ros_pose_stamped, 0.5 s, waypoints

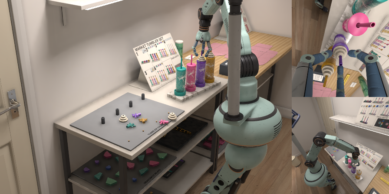R 396 -345 238, 3 -1 -100, 99 -16 3, 48, tips 0 -32 147, 28 15 147, -28 16 146. Base. Camera -672 1695 1057, 53 -72 -44, -81 -59 0
pose: {position: {x: 0.3961, y: -0.3454, z: 0.2381}, orientation: {x: 0.761, y: 0.649, z: 0.008, w: 0.011}}
gripper: {position: 0.0480}
thumb: {thumb_x: 0.0000, thumb_y: -0.0323, thumb_z: 0.1468}
index: {index_x: 0.0276, index_y: 0.0155, index_z: 0.1467}
middle: {middle_x: -0.0279, middle_y: 0.0160, middle_z: 0.1463}
base: {forward: 0.0000, left: 0.0000, turn_left: 0.000}

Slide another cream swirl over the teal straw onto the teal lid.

pose: {position: {x: 0.4139, y: -0.2680, z: 0.2967}, orientation: {x: 0.732, y: 0.681, z: 0.000, w: -0.016}}
gripper: {position: 0.0490}
thumb: {thumb_x: 0.0000, thumb_y: -0.0323, thumb_z: 0.1469}
index: {index_x: 0.0286, index_y: 0.0165, index_z: 0.1467}
middle: {middle_x: -0.0279, middle_y: 0.0161, middle_z: 0.1463}
base: {forward: 0.0000, left: 0.0001, turn_left: 0.000}
